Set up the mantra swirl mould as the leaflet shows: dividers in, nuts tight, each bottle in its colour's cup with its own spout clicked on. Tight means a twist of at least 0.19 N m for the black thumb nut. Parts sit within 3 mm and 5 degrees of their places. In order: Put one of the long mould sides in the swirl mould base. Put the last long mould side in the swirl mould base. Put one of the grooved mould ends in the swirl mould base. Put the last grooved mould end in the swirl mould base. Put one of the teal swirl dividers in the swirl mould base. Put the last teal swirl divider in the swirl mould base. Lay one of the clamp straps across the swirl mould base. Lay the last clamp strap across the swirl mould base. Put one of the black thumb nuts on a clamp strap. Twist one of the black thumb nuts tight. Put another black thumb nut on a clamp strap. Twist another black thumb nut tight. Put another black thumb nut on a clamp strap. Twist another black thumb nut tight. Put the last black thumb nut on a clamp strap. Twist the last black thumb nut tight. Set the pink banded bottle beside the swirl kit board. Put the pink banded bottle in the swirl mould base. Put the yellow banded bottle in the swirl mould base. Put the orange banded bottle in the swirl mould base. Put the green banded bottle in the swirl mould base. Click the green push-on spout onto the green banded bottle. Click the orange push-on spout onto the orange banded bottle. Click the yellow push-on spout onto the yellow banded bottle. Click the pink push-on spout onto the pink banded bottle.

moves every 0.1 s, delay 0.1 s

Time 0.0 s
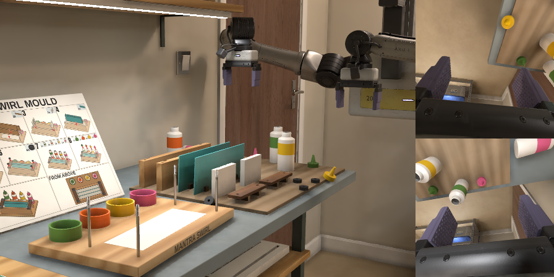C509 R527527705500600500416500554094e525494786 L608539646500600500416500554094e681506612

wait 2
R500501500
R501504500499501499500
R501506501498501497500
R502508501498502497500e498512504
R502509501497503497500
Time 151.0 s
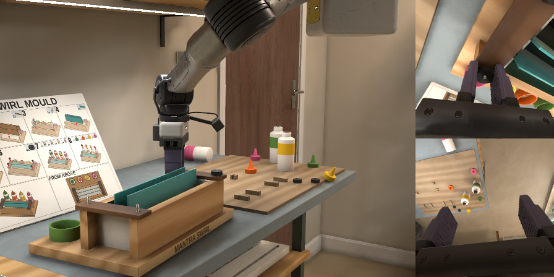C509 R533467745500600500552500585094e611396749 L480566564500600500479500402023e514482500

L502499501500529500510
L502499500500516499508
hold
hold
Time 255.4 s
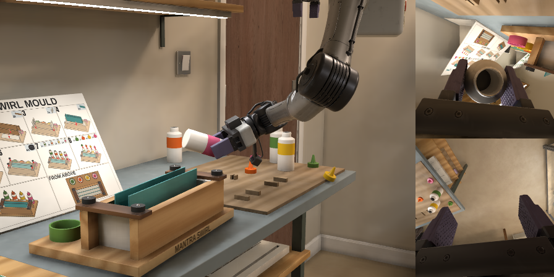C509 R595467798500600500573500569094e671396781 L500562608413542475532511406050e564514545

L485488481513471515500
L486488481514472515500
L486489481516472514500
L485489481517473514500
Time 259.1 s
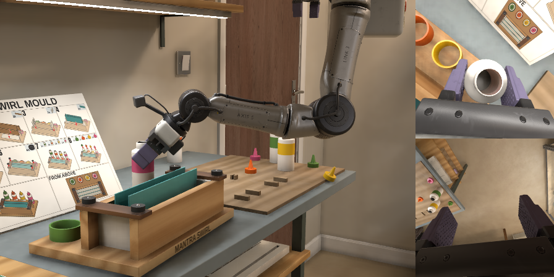C509 R595467798500600500573500569094e671396781 L459562568429570496495500600050e572537579

L500505500
hold
hold
hold
L500505500
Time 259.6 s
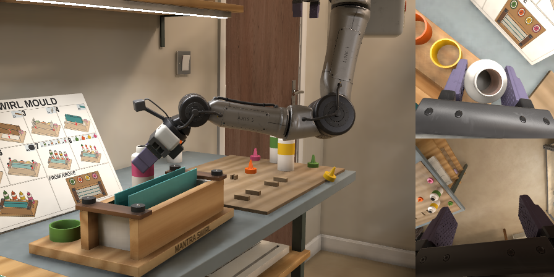C509 R595467798500600500573500569094e671396781 L459564568429570496495501600050e573537580

L500510500500500499516
L500510500
L500507500
L500504500
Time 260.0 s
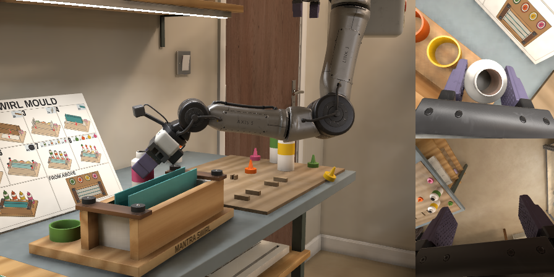C509 R595467798500600500573500569094e671396781 L459568568430571496495501600050e572537580

hold
hold
hold
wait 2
L504496500
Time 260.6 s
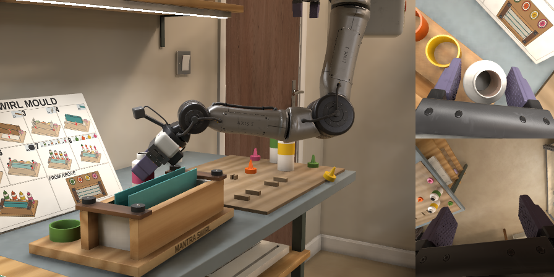C509 R595467798500600500573500569094e671396781 L459569568430571496495501600066e572537580

L508492501
L513487501
L517483501
L520481500
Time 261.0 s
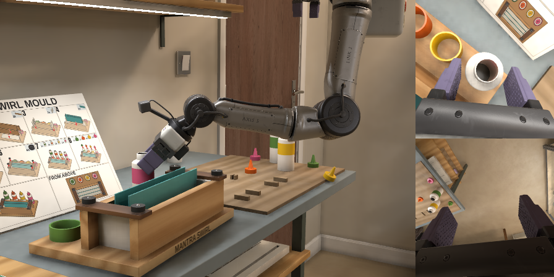C509 R595467798500600500573500569094e671396781 L463564568430571496495501600066e576537580

L521480503501501500508
L522476513500506501500
L524474524498512501500
L529482535497522501500
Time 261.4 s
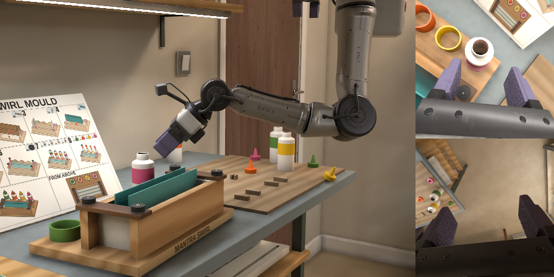C509 R595467798500600500573500569094e671396781 L473554572429570500501501600071e584538577

L534492543496530501500
L539498547495534501500e530486471
L542500551494535501500
L543500553494535501500
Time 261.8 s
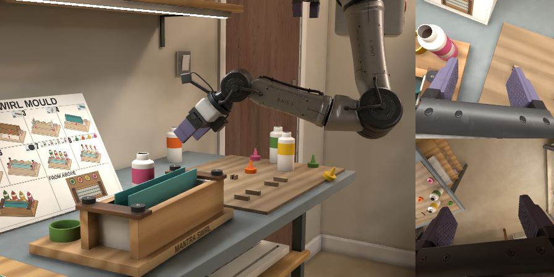C509 R595467798500600500573500569094e671396781 L488550591434570526543508590074e597534567

L544500553494535500500
L545500552494535499500
L546501551493535498500e492488480
L545501550492534497500e485493487
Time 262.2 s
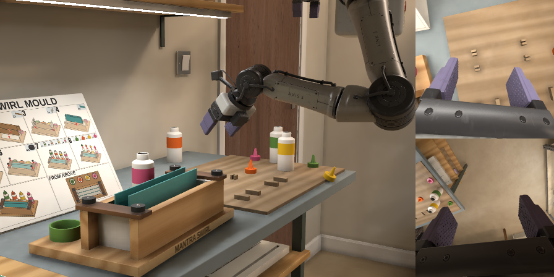C509 R595467798500600500573500569094e671396781 L508550614454574548582516555074e601526555

L545501550492534497500e477496492
L546500549492534496500e471501499
L546501549492534495500e466507509
L545501548491534495500e464512519
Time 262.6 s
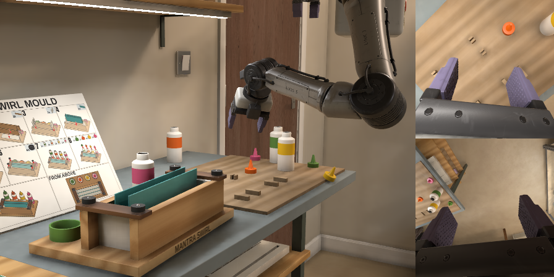C509 R595467797500600500573500569094e671396781 L528550636484582554599515507074e593525552

L545500546490534495500e463516529
L541501541490533494500e463516536
L535505535491531494500e466515539
L525515527494520496500e483511530
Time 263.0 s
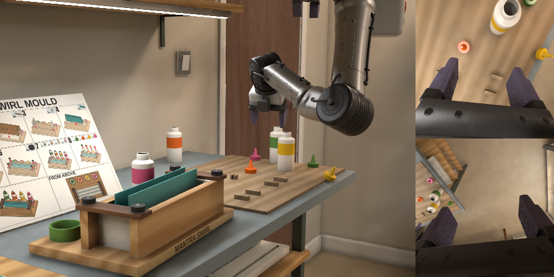C509 R595467798500600500573500569094e671396781 L547551654515590542590505457074e578531563

L517523518497508498500e501507517
L510520510
L504512505
hold
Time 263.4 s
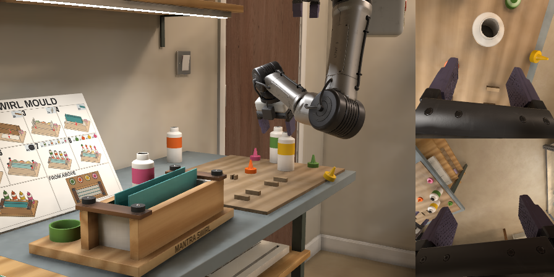C509 R595467798500600500573500569094e671396782 L553559662522591536584500446074e575535572

L500501500
hold
hold
L506501512
L513503523
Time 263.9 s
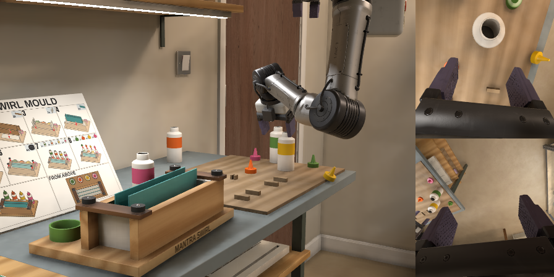C509 R595467797500600500573500569094e671396781 L553559662522591536584500446074e576535572

L515509526
L514515522
L511522517
L508525513
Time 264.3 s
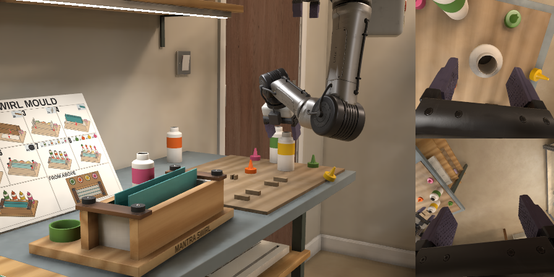C509 R595467798500600500573500569094e671396782 L560564673522591536584500446074e578538581

L506524509e509503507
L505519507e509503506
L503511504
hold
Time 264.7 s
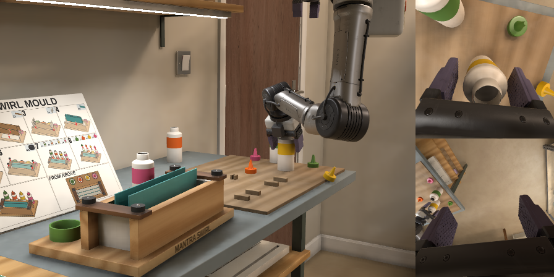C509 R595467798500600500573500569094e671396781 L562573676523591536584500446074e581539584

hold
L500500500500500500469
hold
hold
hold
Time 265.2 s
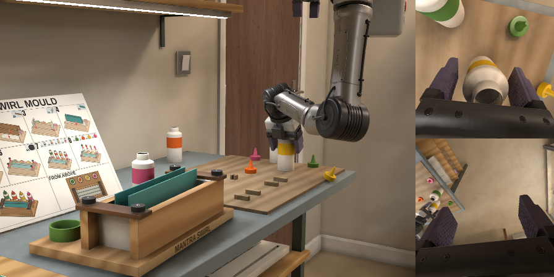C509 R595467798500600500573500569094e671396781 L562574677522591536584500446071e582540584

hold
hold
hold
hold
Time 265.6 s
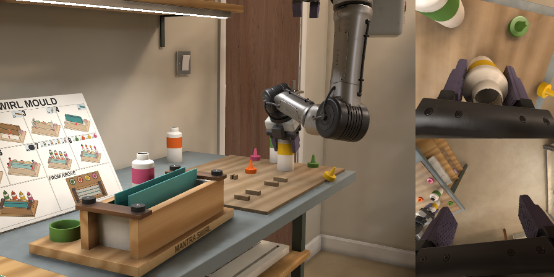C509 R595467798500600500573500569094e671396781 L562574677522591536584500446051e582540584

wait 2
L500495500
L499487499
L494471493500499500500
L487459485500496500500
L477466475500486500500
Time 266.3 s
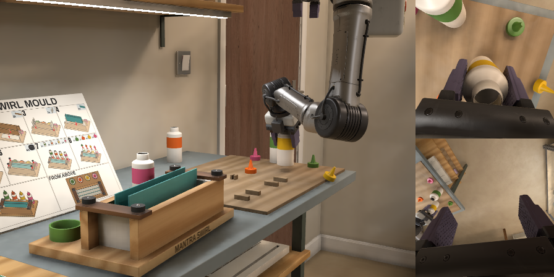C509 R595467798500600500573500569094e671396781 L561568676522591536585500447051e580539584

L469480467500475499500e511494477
L462487459500470499500e516492472
L457489454500469500500e513490470
L455489451499470501500e510489472
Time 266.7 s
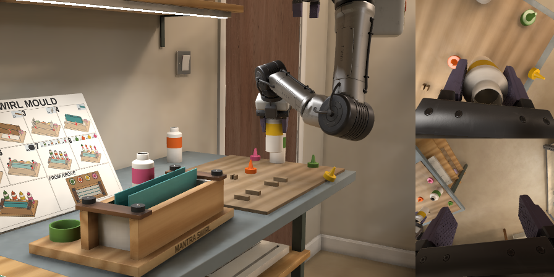C509 R595467798500600500573500569094e671396781 L548556662511590541597500476051e582536574

L455489451499470500500e509490476
L455488451500469500500e508491481
L455489450500469501500e506493485
L455489449499469501500e503495489
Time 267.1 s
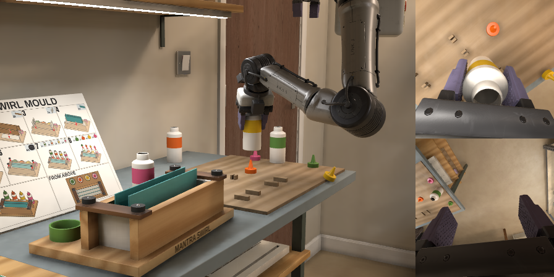C509 R595467798500600500573500569094e671396781 L529551640491591542598500522051e586532563

L454489450499469500500e499497494
L455489450500469500500e495498498
L455488449500469500500e492499500
L455488448499470500500e487500503
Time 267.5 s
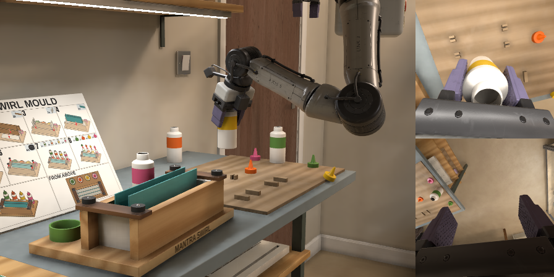C509 R595467798500600500573500569094e671396781 L511547621475591534581500559051e586530560

L455489448499470500500e482501504
L456489449500469500500
L456488449500469500500
L455488448499469500500
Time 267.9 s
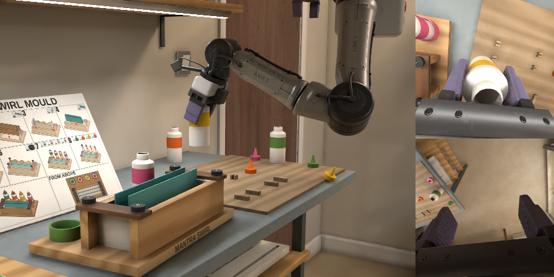C509 R595467798500600500573500569094e671396781 L490541596462591518542499591051e578530561

L456489447499469500500
L457488448499469501500
L458488448499469500500
L458489449499469500500
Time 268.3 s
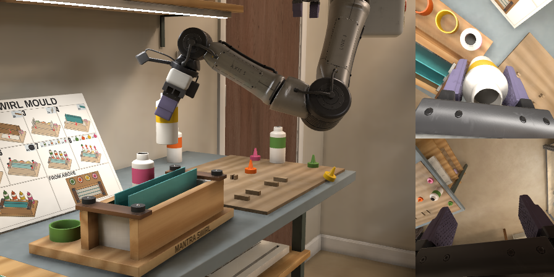C509 R595467798500600500573500569094e671396781 L473536576458591501502499600051e564527563

L460492451499470500500
L468502460500474500500
L476514470500480500500
L485526482499489500500
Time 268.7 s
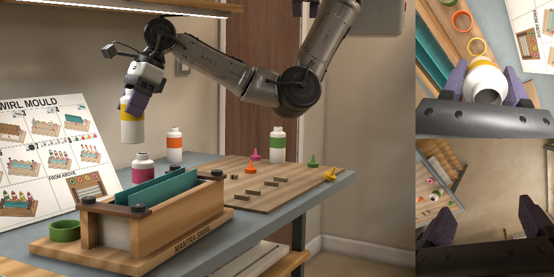C509 R595467797500600500573500569094e671396781 L454533553463591481454500589051e547521565

L491533490499496500500
L497540496
L499544499
L500542501
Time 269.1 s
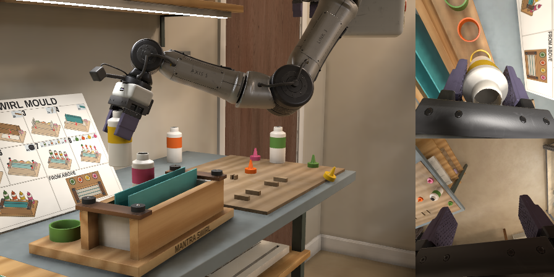C509 R595467798500600500573500569094e671396781 L449546547465591477445500584051e545521567

L500536501
L501524501
L501513501
L500505500
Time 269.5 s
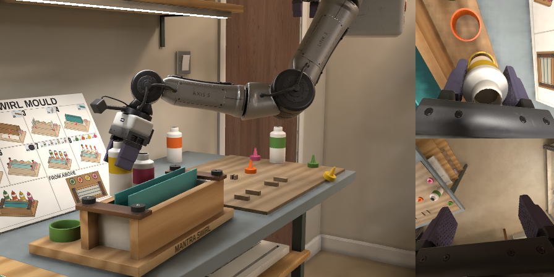C509 R595467798500600500573500569094e671396781 L450561547465591477446500584051e547523570

hold
hold
hold
L499504500
L498509499500500501500
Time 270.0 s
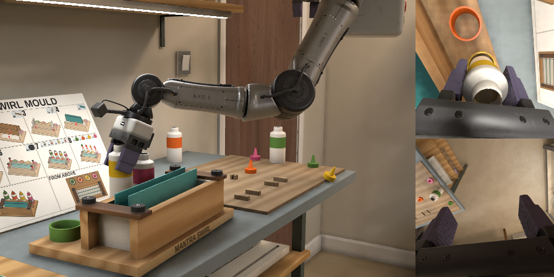C509 R595467798500600500573500569094e671396781 L450562547465591477446500584051e547523570

L498510500
L500509500
L500505500
hold
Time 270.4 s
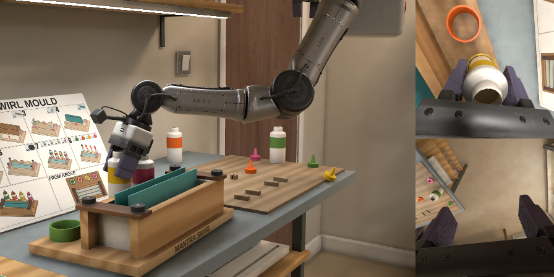C509 R595467798500600500573500569094e671396781 L449566547464590477446500584051e546524571

hold
L500505500
L500510500500500500516
L500510501
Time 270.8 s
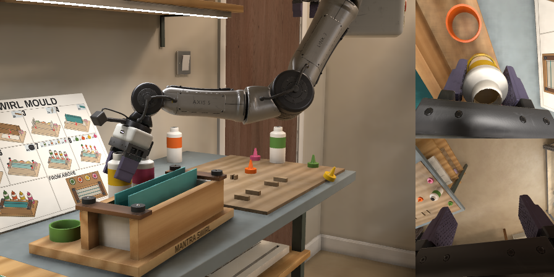C509 R595467798500600500573500569094e671396781 L449568547464590477446500584051e546524571

L500507500
L500504500
hold
hold
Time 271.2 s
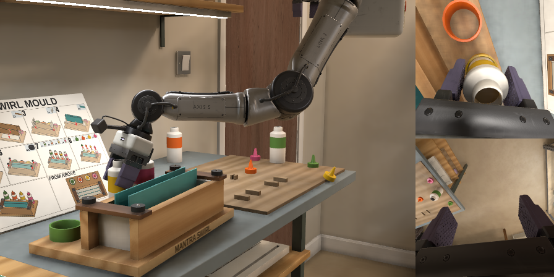C509 R595467798500600500573500569094e671396781 L449571547464590477446500584060e546524572

hold
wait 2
L502495501
L504490502
L507483504
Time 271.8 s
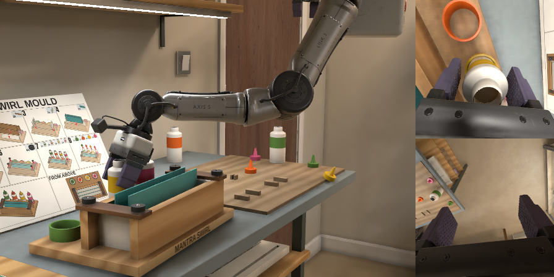C509 R595467798500600500573500569094e671396781 L449570547464590477446500584067e546524572

L509477506
L510475507
L510474509
L509473520500504499500
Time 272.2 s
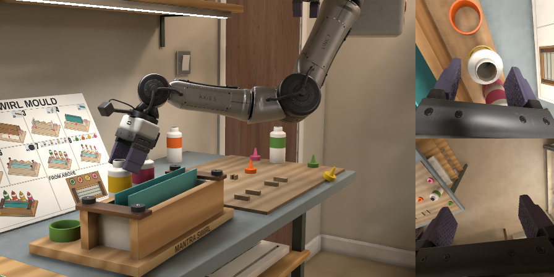C509 R595467798500600500573500569094e671396781 L453561549464590477446500584067e551526570

L508474534500508500500
L508483547500513500500
L510494556500517499500
L511500562500519499500
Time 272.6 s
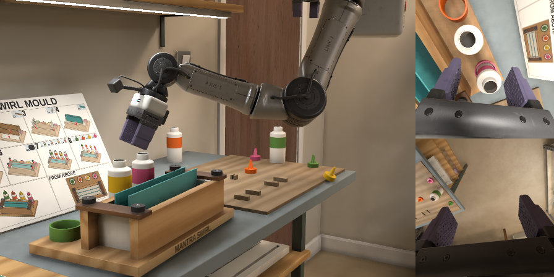C509 R595467798500600500573500569094e671396781 L457550563461590481456500590067e554528572

L512501565500520500500
L512501567501520500500
L511501567501519500500
L512501567500519500500
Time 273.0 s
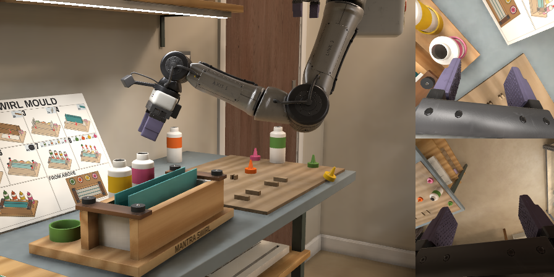C509 R595467798500600500573500569094e671396781 L462550591458590493483500599067e558532578

L512500566500519500500
L512500566500519500500
L512500567501520500500
L513500565501520500500
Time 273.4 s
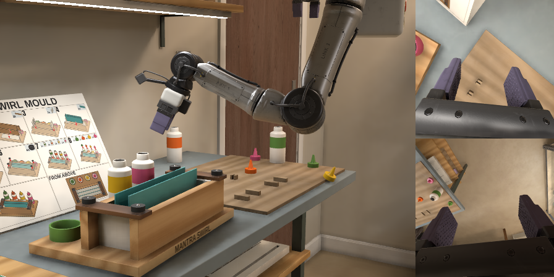C509 R595467798500600500573500569094e671396781 L467550616457590503508501600067e558535587

L512501563500519500500
L511504558500517500500
L510509549501514499500
L506514528501508499500
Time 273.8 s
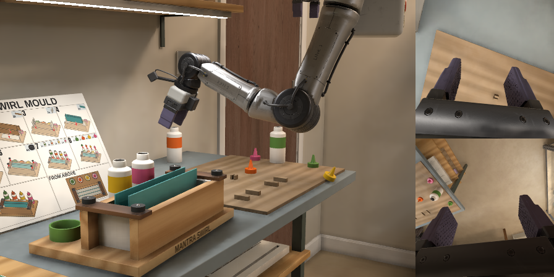C509 R595467798500600500573500569094e671396781 L473551648460590516540501592067e555535597

L502515510
L501510500
hold
hold
